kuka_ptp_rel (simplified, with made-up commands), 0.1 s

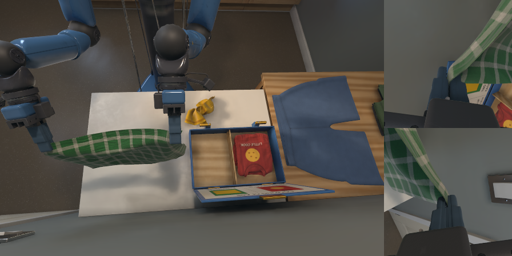R joints 15 12 119 20 -84 -97, 613 -278 412, 76 15 -63, 65 -8 76, 2. L joints -23 18 120 -19 -85 -75, 620 64 468, 83 0 -56, -56 0 -83, 6. Torso joints 832. Base. Camera 751 64 947, -31 9 -95, 6 100 7

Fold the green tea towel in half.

R: PTP_REL {A1 -0.60, A2 0.30, A3 0.30, A4 -1.69, A5 0.47, A6 -0.04}
R: GRIP(0.0)
L: PTP_REL {A1 0.25, A2 -0.35, A3 -0.49, A4 0.17, A5 0.86, A6 0.10}
L: GRIP(3.4)
